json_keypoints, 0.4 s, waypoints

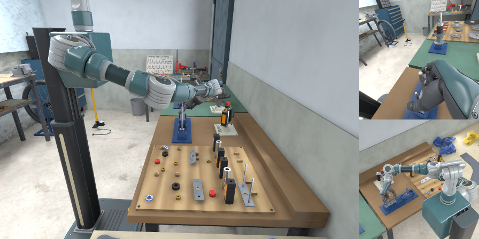R 434 148 78, -68 -10 -73, -13 99 -1, 50, tips 15 2 125, 15 91 125, 6 43 69, -10 42 59, -22 40 53. Base. Camera 498 -869 440, -6 92 -38, 100 7 1
{"arm": {"points": [515.6, 159.9, 165.4, 438.9, 113.5, 78.3, 430.0, 182.9, 77.3], "thumb": [15.1, 2.0, 124.5], "index": [15.2, 90.7, 125.4], "middle": [6.2, 43.1, 68.8], "ring": [-10.4, 41.8, 59.3], "little": [-22.4, 40.0, 53.4]}, "base": [0.0, 0.0, 0.000]}

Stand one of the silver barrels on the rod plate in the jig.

{"arm": {"points": [516.3, 159.9, 172.7, 438.5, 114.3, 86.6, 430.4, 182.1, 85.1], "thumb": [15.2, 3.7, 124.3], "index": [15.3, 89.8, 124.9], "middle": [6.2, 43.4, 73.8], "ring": [-10.4, 40.7, 65.2], "little": [-20.9, 39.3, 59.9]}, "base": [-0.6, -0.8, 0.000]}
